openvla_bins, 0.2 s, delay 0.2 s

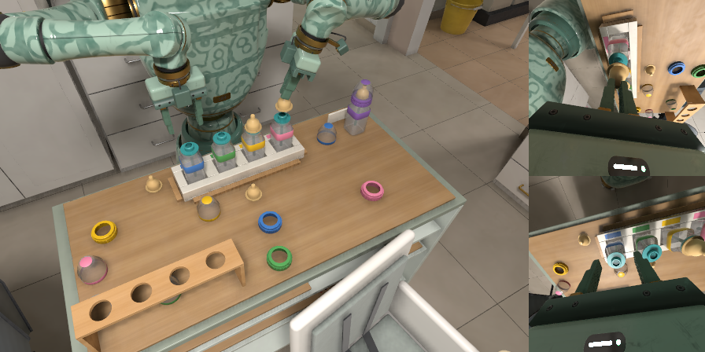R -178 -119 808, 1 65 76, 89 -35 29, 57. L 51 -198 844, -34 64 69, 8 75 -66, 9. Base. Camera 725, 0 -65 -76

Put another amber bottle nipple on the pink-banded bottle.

101 147 134 128 128 128 140 128 128 128 128 128 128 16 128 128 128
